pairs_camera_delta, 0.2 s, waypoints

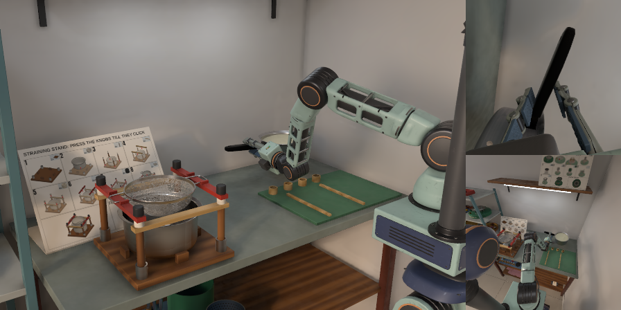R 68 -31 1855, -49 -27 83, -46 -73 -50, 39. Base. Camera 1551, 1 -95 -32

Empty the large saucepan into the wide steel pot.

position x=-28 y=-8 z=-71 rotation rx=+3.2 ry=-0.9 rz=-4.5 grip=-39 | base forward=+0 left=-1 turn_left=+0.0
